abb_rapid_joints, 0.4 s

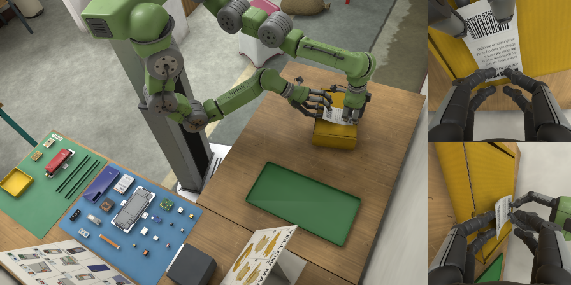R joints -36 -19 37 88 -17 -69 61, 561 -2 103, 84 0 -54, 54 0 84, 32, tips 19 -14 147, 18 34 146, -18 34 146, -18 -14 147. L joints -20 51 22 16 31 -101 -57, 673 -12 90, 8 -2 -100, 30 95 0, 12, tips 19 14 147, 18 -14 147, -18 -14 147, -18 14 147. Torso joints 768. Base. Camera 571 -881 1128, -30 51 -80, 94 29 -17
T_ROB_R: MoveAbsJ [-36.1,-19.5,36.6,87.7,-16.6,-69.0,61.0], vmax, fine, tool0;
T_ROB_R: g_MoveTo 32.4;
T_ROB_R: Set_thumb [18.6,-14.5,146.5];
T_ROB_R: Set_index [18.4,34.0,146.5];
T_ROB_R: Set_middle [-18.4,34.1,146.4];
T_ROB_R: Set_ring [-18.4,-14.3,146.6];
T_ROB_L: MoveAbsJ [-19.6,51.1,21.9,15.7,31.0,-101.1,-56.5], vmax, fine, tool0;
T_ROB_L: g_MoveTo 11.9;
T_ROB_L: Set_thumb [18.6,14.2,146.7];
T_ROB_L: Set_index [18.4,-13.8,146.7];
T_ROB_L: Set_middle [-18.4,-13.9,146.6];
T_ROB_L: Set_ring [-18.4,14.0,146.6];
Set_torso [767.9];
Set_base [0.0,0.0,0.0];

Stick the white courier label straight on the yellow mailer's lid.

T_ROB_R: MoveAbsJ [-36.3,-19.7,36.7,87.9,-16.7,-69.2,61.2], vmax, fine, tool0;
T_ROB_R: g_MoveTo 32.6;
T_ROB_R: Set_thumb [18.6,-14.7,146.6];
T_ROB_R: Set_index [18.4,34.1,146.4];
T_ROB_R: Set_middle [-18.4,34.0,146.2];
T_ROB_R: Set_ring [-18.4,-13.9,146.6];
T_ROB_L: MoveAbsJ [-19.5,50.7,21.5,15.9,30.7,-100.3,-57.0], vmax, fine, tool0;
T_ROB_L: g_MoveTo 19.3;
T_ROB_L: Set_thumb [19.0,18.2,148.2];
T_ROB_L: Set_index [18.4,-17.8,147.7];
T_ROB_L: Set_middle [-18.4,-13.5,146.7];
T_ROB_L: Set_ring [-18.4,13.6,146.7];
